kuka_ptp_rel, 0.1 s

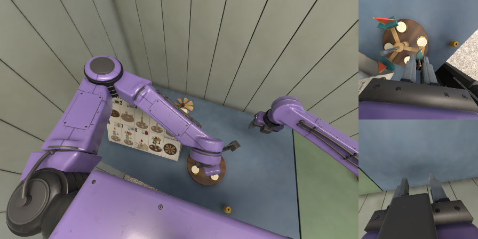R joints 76 59 98 111 -82 -97 -92, 525 -241 172, 26 -2 -96, 10 100 0, 49. L joints 101 17 76 129 58 77 28, 285 -58 181, 10 -23 -97, -91 -42 0, 16. Torso joints 826. Base. Head 17 56. Camera 118 19 710, 54 16 -83, 29 -96 0

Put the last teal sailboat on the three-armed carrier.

R: PTP_REL {A1 -0.04, A2 0.12, A3 0.03, A4 0.02, A5 -0.01, A6 0.10, A7 -0.13}
L: PTP_REL {A1 0.02, A2 -0.17, A3 0.02, A4 -0.12, A5 0.05, A6 0.03, A7 0.03}
L: GRIP(9.7)
